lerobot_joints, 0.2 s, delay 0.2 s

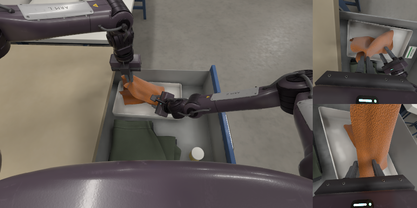R joints 69 29 -121 92 0 -31 51, 522 3 56, 57 43 -70, 82 -33 47, 43. L joints 99 23 -111 81 -74 11 148, 541 115 217, 0 0 -100, 0 -100 0, 5. Torso joints 717. Base. Head 0 60. Camera 123 0 730, 49 0 -87, 0 -100 0
{"right_j1.pos": 69.3, "right_j2.pos": 28.7, "right_j3.pos": -121.1, "right_j4.pos": 92.1, "right_j5.pos": 0.4, "right_j6.pos": -30.8, "right_j7.pos": 51.1, "right_grip.pos": 39, "left_j1.pos": 99.2, "left_j2.pos": 22.6, "left_j3.pos": -111.0, "left_j4.pos": 81.3, "left_j5.pos": -74.0, "left_j6.pos": 10.7, "left_j7.pos": 148.5, "left_grip.pos": 4, "t1.pos": 716.8, "forward.pos": 0.0, "left.pos": 0.0, "turn_left.pos": 0.0, "pan.pos": 0.0, "tilt.pos": 60.1}

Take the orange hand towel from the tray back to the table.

{"right_j1.pos": 69.2, "right_j2.pos": 28.7, "right_j3.pos": -121.1, "right_j4.pos": 92.0, "right_j5.pos": 0.4, "right_j6.pos": -30.7, "right_j7.pos": 51.1, "right_grip.pos": 32, "left_j1.pos": 99.2, "left_j2.pos": 22.7, "left_j3.pos": -111.0, "left_j4.pos": 81.4, "left_j5.pos": -74.0, "left_j6.pos": 10.7, "left_j7.pos": 148.4, "left_grip.pos": 4, "t1.pos": 716.8, "forward.pos": 0.0, "left.pos": 0.0, "turn_left.pos": 0.0, "pan.pos": -0.1, "tilt.pos": 60.2}
